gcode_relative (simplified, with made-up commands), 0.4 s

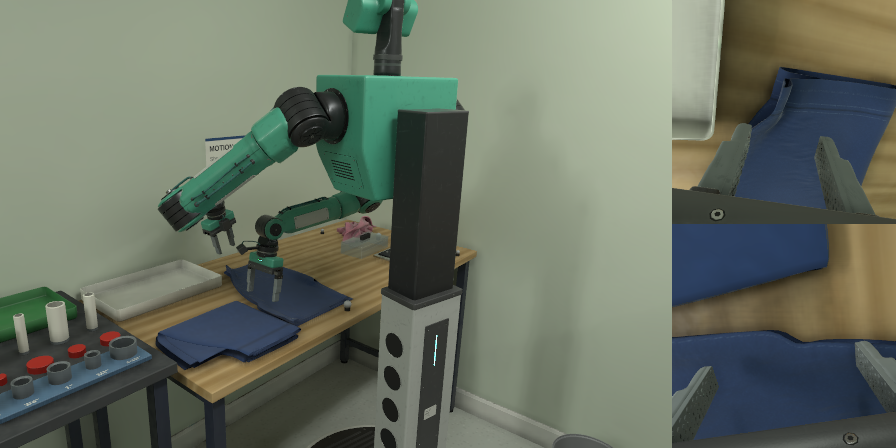R 346 217 49, -5 16 -99, 98 22 -2, 108. L 620 214 123, 7 -25 -96, 24 -93 26, 51. Base. Camera -973 930 702, 77 -58 -27, -60 -80 3

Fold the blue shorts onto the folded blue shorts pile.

T1 G91 G1 X0.4 Y0.9 Z25.4
